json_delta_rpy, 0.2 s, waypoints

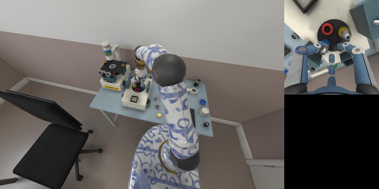R 502 269 151, -1 1 -100, 93 37 0, 38, tips 0 -31 148, 22 13 147, -21 13 147. Base. Camera 9 165 715, 55 11 -83, 19 -98 0

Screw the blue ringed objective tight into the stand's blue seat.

{"arm": {"position": {"x": -2.5, "y": -25.5, "z": 2.0}, "rotation": {"roll": 1.2, "pitch": -0.6, "yaw": -2.0}, "grip": 0.23, "thumb": {"thumb_x": 0.0, "thumb_y": 8.2, "thumb_z": -2.0}, "index": {"index_x": -0.3, "index_y": 0.4, "index_z": -0.1}, "middle": {"middle_x": 0.3, "middle_y": 0.2, "middle_z": 0.0}}, "base": {"forward": 0.1, "left": 0.2, "turn_left": 0.0}}
